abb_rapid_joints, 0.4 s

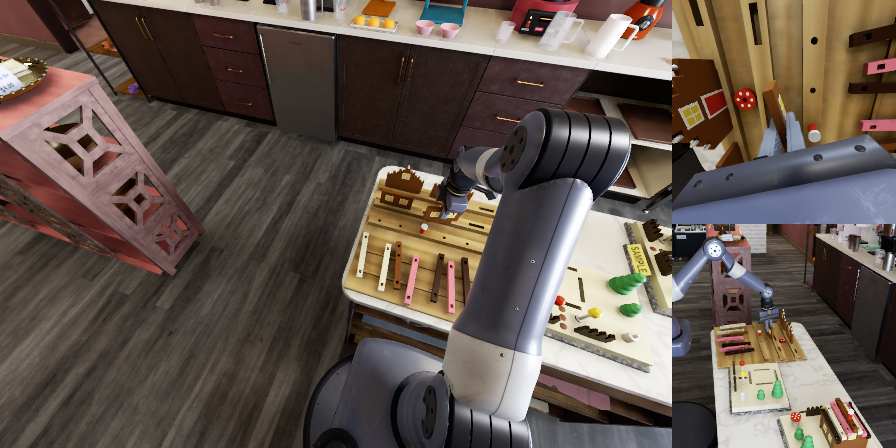R joints -6 52 75 -1 49 81, 595 55 91, 7 -1 -100, -96 -27 -7, 10. Torso joints 537. Base. Camera 9 181 751, 53 21 -82, 37 -93 0
MoveAbsJ [-6.1,52.2,74.6,-1.0,49.2,81.2], vmax, fine, tool0;
g_MoveTo 9.7;
Set_torso [537.1];
Set_base [0.0,0.0,0.0];

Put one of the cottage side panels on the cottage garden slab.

MoveAbsJ [3.6,48.3,77.7,1.2,50.8,56.1], vmax, fine, tool0;
g_MoveTo 7.5;
Set_base [0.0,-0.1,0.0];
